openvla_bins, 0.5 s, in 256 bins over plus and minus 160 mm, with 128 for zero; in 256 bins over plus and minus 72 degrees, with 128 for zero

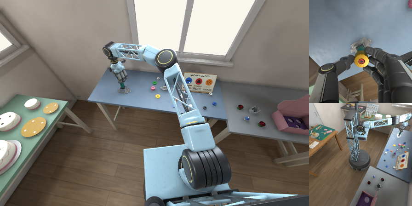R -310 -219 1056, 1 58 81, 77 52 -38, 38, tips 0 -29 176, 30 19 176, 0 33 179, -30 19 176. Base. Camera 1686, 0 -59 -81

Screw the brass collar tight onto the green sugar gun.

128 128 128 128 147 154 39 128 128 128 128 128 128 128 128 128 128 128 128 128 128 128
